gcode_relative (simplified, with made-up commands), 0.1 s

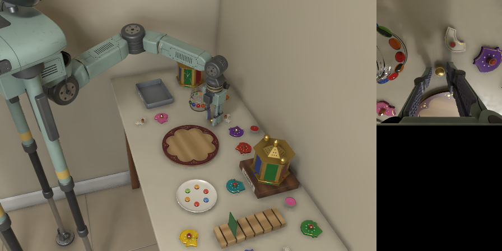R 694 -332 807, 0 0 -100, 1 -100 0, 33. Base. Camera -213 -1068 1775, 54 52 -66, 70 -71 2

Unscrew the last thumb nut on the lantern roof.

G91 G1 X0.0 Y0.0 Z2.9
